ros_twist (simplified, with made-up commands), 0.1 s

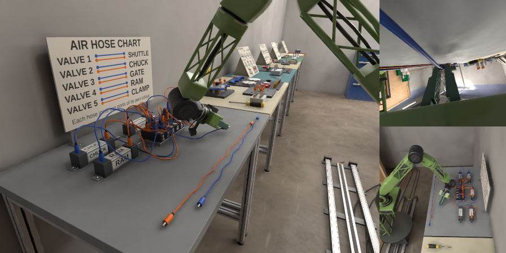R 715 -132 26, -45 -72 -53, 85 -53 0, 11. Base. Camera 472 704 371, 41 -83 -37, -90 -44 1

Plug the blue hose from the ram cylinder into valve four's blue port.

twist: {linear: {x: -0.001, y: 0.014, z: 0.163}, angular: {x: 0.50, y: -0.33, z: -0.26}}
gripper: {position: 0.000}
cmd_vel: {linear: {x: 0.000, y: 0.000}, angular: {z: 0.00}}
